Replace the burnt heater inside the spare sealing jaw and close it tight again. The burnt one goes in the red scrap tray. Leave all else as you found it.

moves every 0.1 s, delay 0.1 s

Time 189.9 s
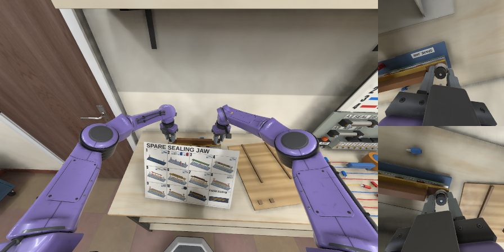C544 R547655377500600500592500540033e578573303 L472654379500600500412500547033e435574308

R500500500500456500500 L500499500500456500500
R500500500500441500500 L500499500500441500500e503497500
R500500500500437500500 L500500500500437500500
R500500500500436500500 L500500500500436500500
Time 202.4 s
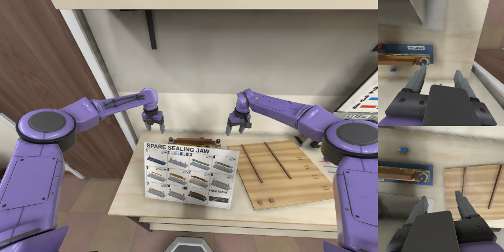C544 R565630372500600500597500524070e595557295 L455630374499600500402499519070e418556302

done
